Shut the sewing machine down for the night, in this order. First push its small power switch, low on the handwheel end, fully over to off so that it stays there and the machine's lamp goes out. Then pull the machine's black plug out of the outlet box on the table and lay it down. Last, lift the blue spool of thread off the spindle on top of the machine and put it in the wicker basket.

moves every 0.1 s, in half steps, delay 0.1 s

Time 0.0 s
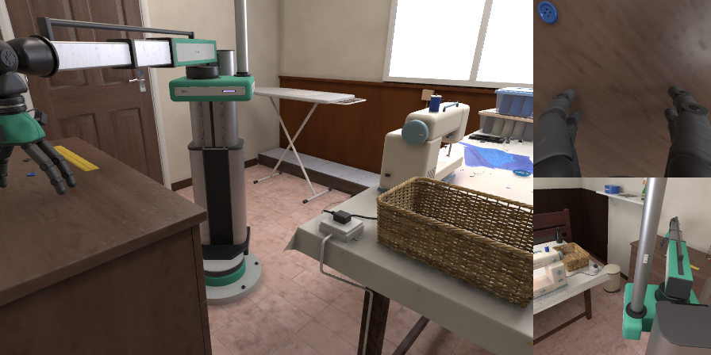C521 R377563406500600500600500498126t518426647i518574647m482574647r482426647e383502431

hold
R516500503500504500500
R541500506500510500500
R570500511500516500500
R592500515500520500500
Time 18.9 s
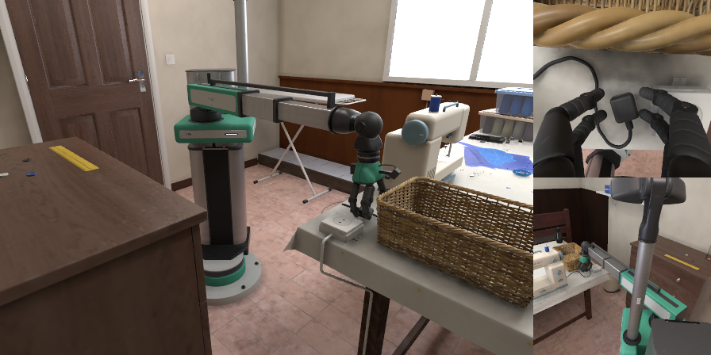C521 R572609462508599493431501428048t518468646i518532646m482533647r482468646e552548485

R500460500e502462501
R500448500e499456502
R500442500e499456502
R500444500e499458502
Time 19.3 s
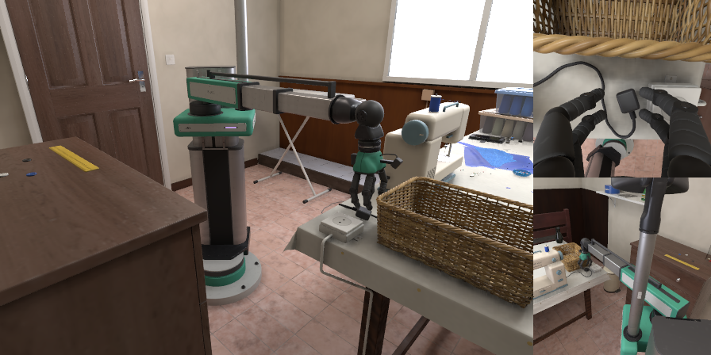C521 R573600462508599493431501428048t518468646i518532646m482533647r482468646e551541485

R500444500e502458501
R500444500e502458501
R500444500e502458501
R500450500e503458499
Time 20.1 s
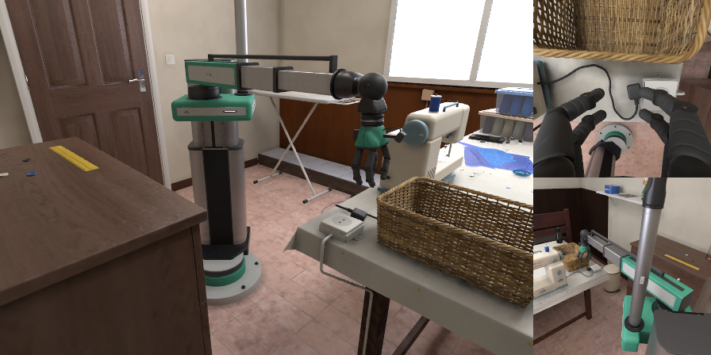C521 R573584462508599493431501428048t518468646i518532646m482533647r482468646e552523485

R503500504503494495500
R506498510503488488500
R513494515504482482500t500500501
R520490518507478477500t500500501
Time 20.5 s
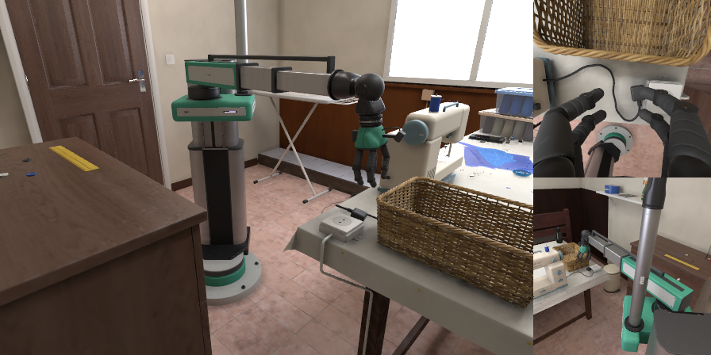C521 R574584464514599496436506424049t518467646i518533646m482533647r482468646e550523485

R522488519506478474500
R523486517506478474500
R525482516507478472500
R525480516507478472500
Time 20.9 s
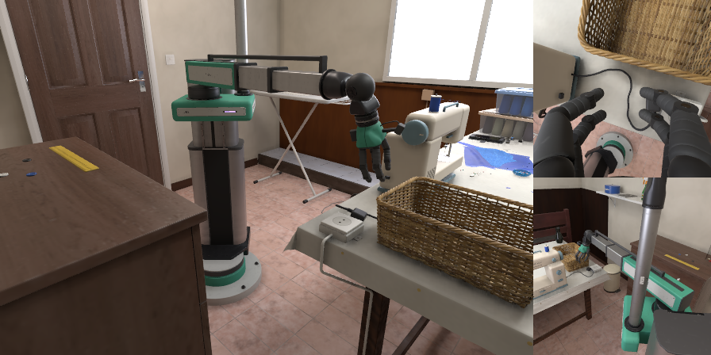C521 R579581468533594504452521415049t518467647i518533646m482533647r482468646e544523485

R527476517505478471500
R528472516505478471500
R529470514505480471500
R530468512503480470500
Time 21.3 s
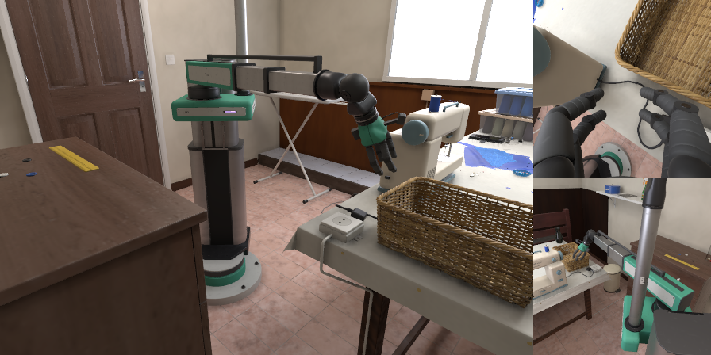C521 R586575472551585515473532409049t518467647i518533646m482533647r482468646e540523483

R528464511503480470500
R528462511503480470500
R528460511501480470500
R526458510499480469500
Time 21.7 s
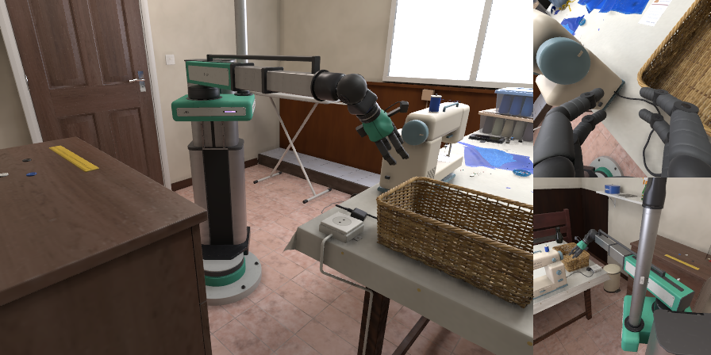C521 R593567475565571525495537407049t518467647i518533646m482533647r482468646e538523480

R523458511499480469500
R523456511499482471500
R524456509499482471500
R523456508499480471500
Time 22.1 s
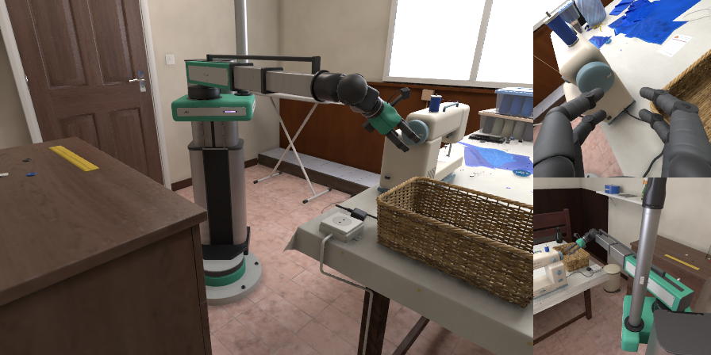C521 R599557478576555535517535408049t518467647i518533646m482533647r482468646e538523477

R522456510497480470500
R521456512497480470500
R522456515496480471500
R523458517494480471500
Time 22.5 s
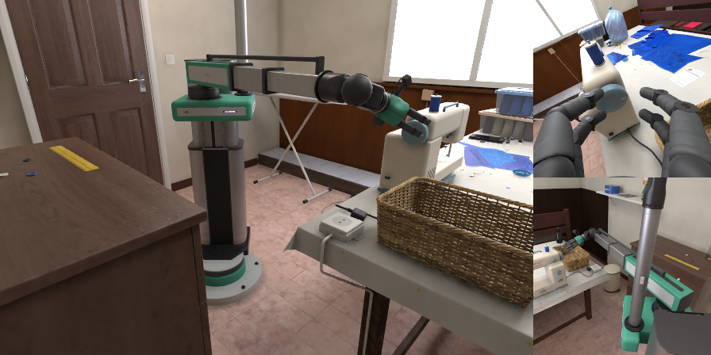C521 R604547480580539546539526411049t518467647i518533646m482533647r482468646e540523473

R523462522491480472500
R526466525491480473500
R536472537491478476500
R544478547491478478500
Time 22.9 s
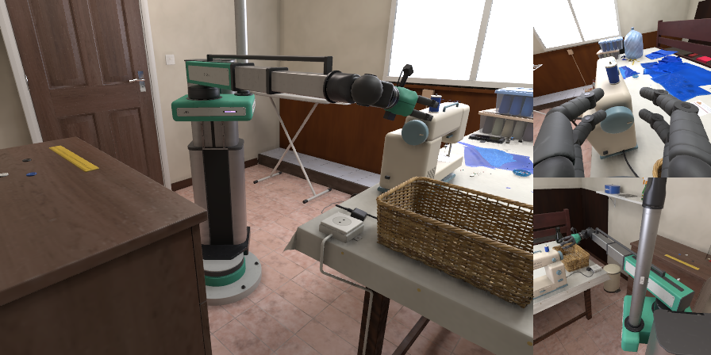C521 R609539486579526556556510418049t518467647i518533646m482533647r482468646e545523471

R542490547491484487500
R536500537494490495500
R524502525
R513502510
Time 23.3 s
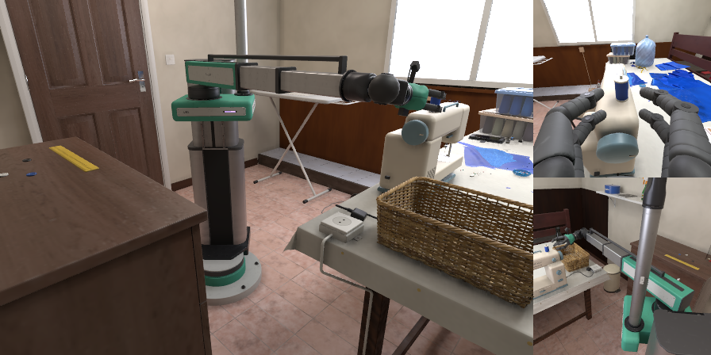C521 R618537495574523563565500424049t518467647i518533646m482533647r482468646e556523475

hold
R502502501
hold
R500500500500500500500
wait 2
R512504512499500502500t500502500i500499500m500498500r500501500
